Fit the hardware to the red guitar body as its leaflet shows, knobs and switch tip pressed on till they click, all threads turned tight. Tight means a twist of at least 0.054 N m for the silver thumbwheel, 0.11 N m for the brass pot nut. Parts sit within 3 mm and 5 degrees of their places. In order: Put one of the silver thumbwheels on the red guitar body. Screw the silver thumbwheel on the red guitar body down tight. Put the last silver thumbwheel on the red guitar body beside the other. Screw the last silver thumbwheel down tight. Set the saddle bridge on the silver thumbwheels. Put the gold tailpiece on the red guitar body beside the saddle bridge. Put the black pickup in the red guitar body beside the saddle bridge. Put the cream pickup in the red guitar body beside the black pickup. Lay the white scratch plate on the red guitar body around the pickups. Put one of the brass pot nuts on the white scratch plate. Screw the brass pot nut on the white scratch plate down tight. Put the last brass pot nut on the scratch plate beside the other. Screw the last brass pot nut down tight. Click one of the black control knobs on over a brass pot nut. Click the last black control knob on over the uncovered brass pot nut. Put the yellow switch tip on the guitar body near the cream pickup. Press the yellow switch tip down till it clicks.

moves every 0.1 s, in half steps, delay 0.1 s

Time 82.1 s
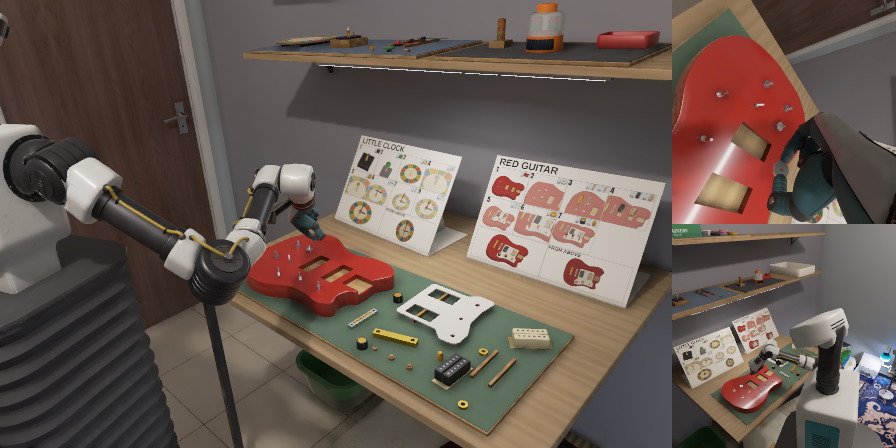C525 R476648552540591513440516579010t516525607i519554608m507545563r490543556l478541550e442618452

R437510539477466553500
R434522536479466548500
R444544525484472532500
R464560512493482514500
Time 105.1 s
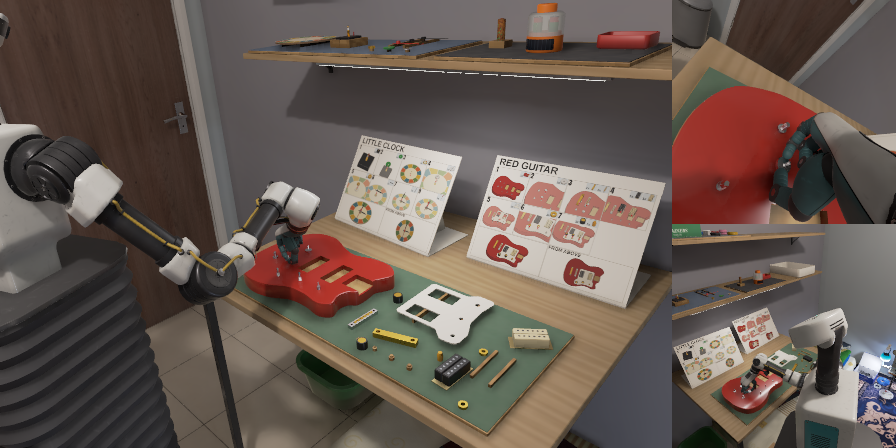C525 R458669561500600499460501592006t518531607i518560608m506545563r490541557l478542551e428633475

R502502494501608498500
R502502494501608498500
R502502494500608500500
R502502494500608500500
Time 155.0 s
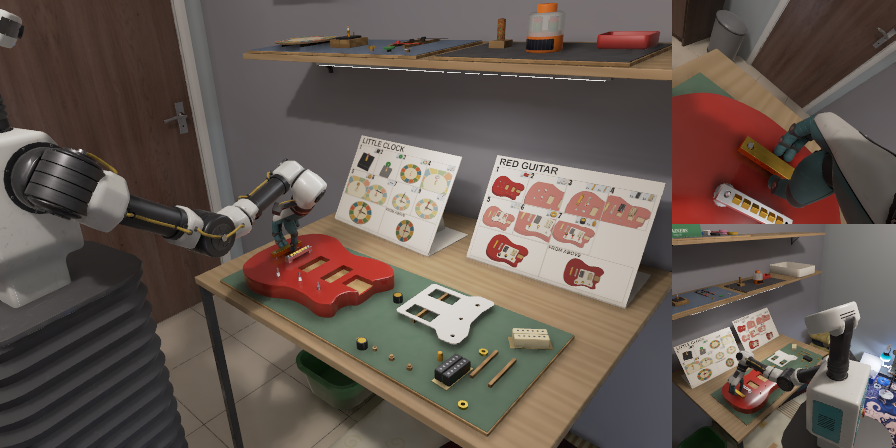C525 R456665578500600503428498569025t515527624i524566625m506567625r490542558l478541552e424619500

R513440488504510499500i500510500r500498503
R528426476510522497500m500503500r500499503l501499504
R543440463518532492500l500500502
R552462455531538486500r500500502
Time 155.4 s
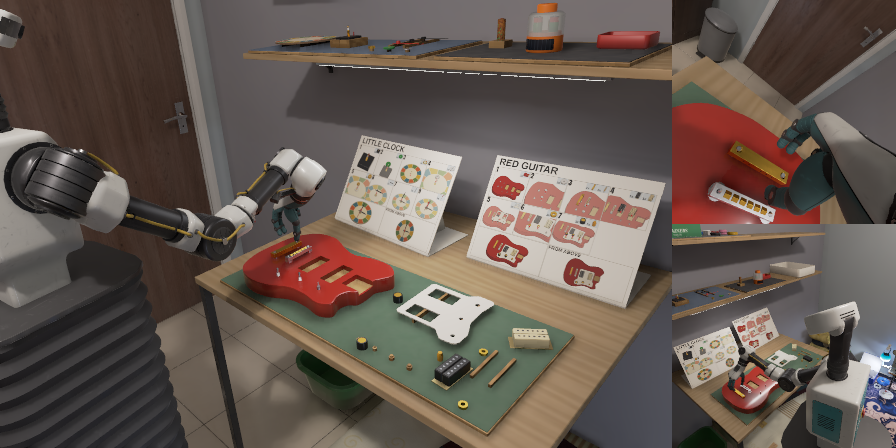C525 R459653577502600506433497574050t515515624i524579625m507579625r490539563l479539558e425621497

R554484451538542482500r500501501l500500501
R554496449545542480500r500501501
R558504446548544479500r500501501
R565508438547548483500
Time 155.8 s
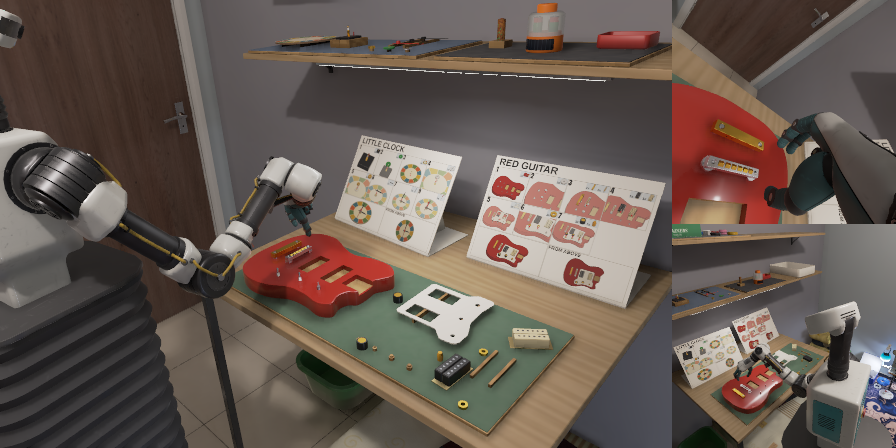C525 R470647569519594529456482588050t515514624i524579625m507579625r490540565l479539560e425635478

R574508431539554491500
R584508422528560504500
R591506414523564513500
R592506410522564516500
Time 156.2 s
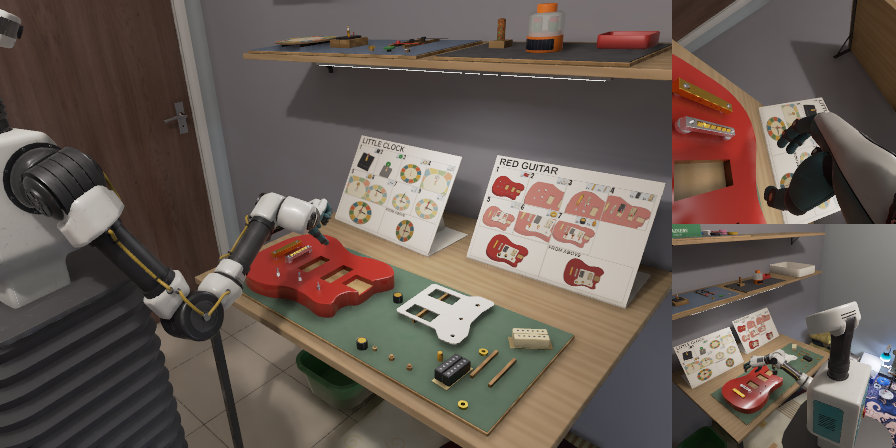C525 R485647556538582542489459591050t515514624i524579625m507579625r490540566l479539560e423643454

R590506405522564516500
R585506401522564516500
R581506400522566514500
R577508400521564514500
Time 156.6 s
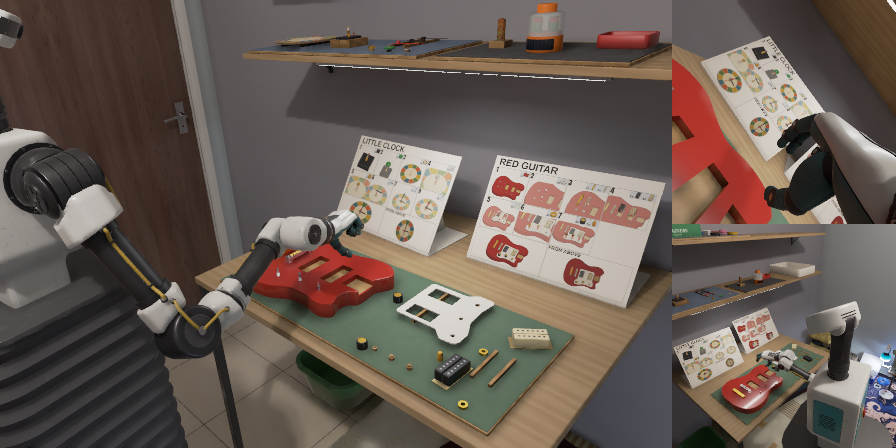C525 R504647537545582536535447578050t515514624i524579625m507579625r490540566l479539560e425641439

R573508399521562512500
R570508394524564511500
R567508390524564511500
R564506389524564509500
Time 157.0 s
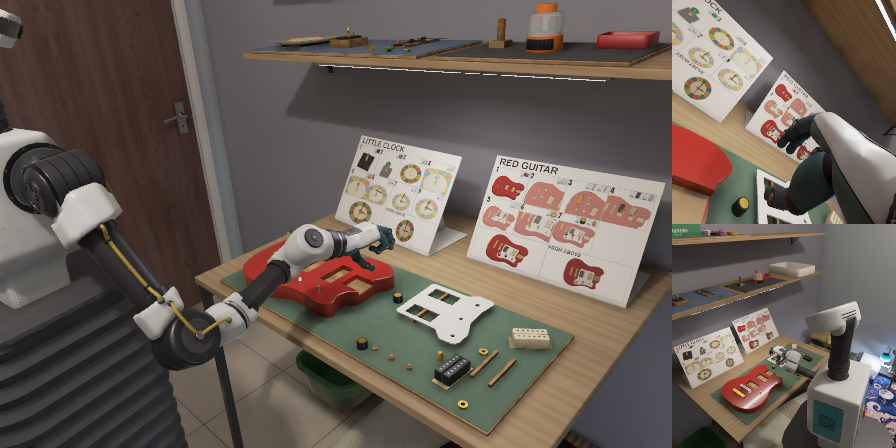C525 R519647517551582528569442544050t515514624i524579625m507579625r490540566l479539560e428638429

R563506385524566509500
R558508381524566509500
R553508383522564510500
R548506385520562516500
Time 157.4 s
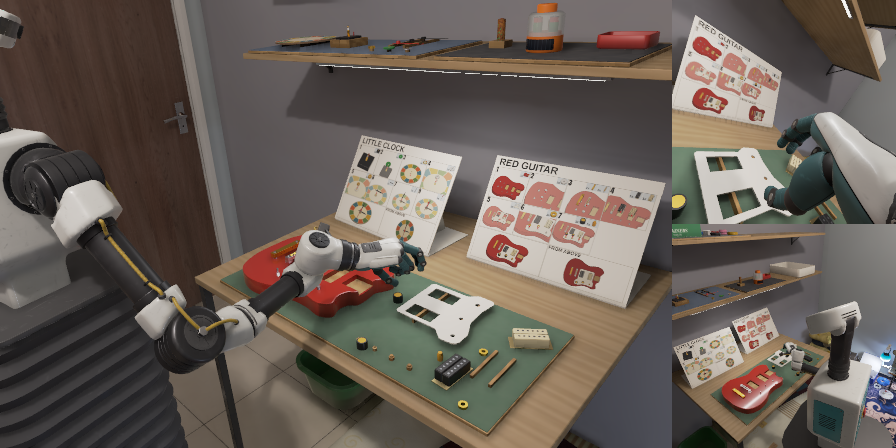C525 R532647494555581518583444498050t515514624i524579625m507579625r490540566l479539560e433633422

R545504393516558527500
R538504405508550541500
R534504417504544553500
R530508422502542558500
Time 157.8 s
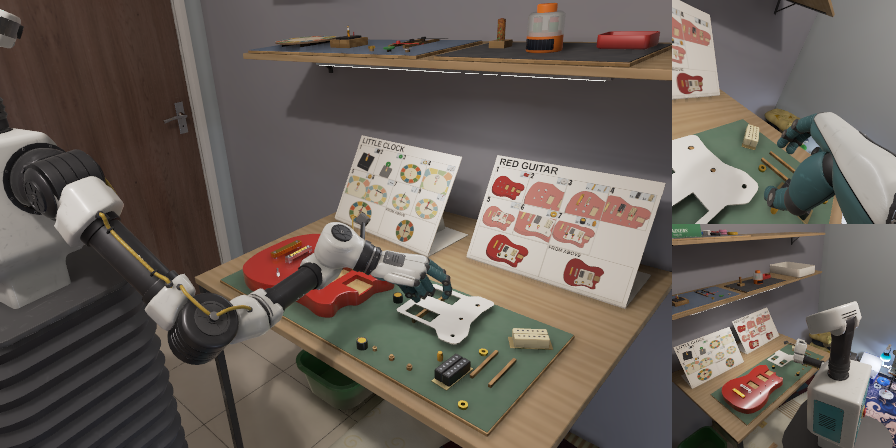C525 R541647473544589508583462458050t515514624i524579625m507579625r490540566l479539560e441625421

R527518425501542556500
R525536426501542545500
R518554432500536534500
R509566450499526521500
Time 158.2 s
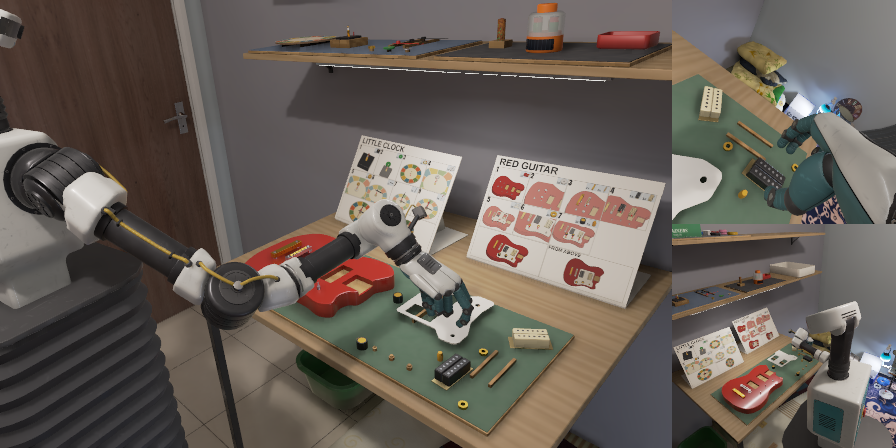C525 R546651457509600501574494433050t515514624i524579625m507579625r490540566l479539560e452618433

R504568472497514508500
R500560487497506501500
R499542496
R501522496
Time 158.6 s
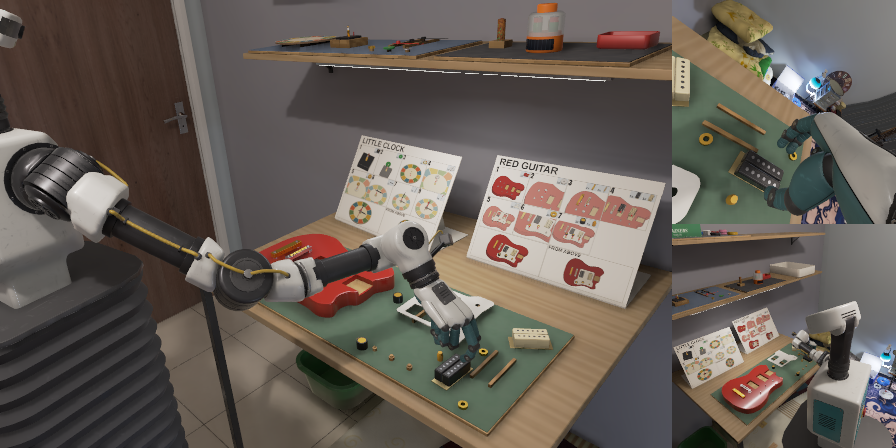C525 R547663450500600500565500424050t515514624i524579625m507579625r490540566l479539560e453617442

hold
hold
R501504498
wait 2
R503506499
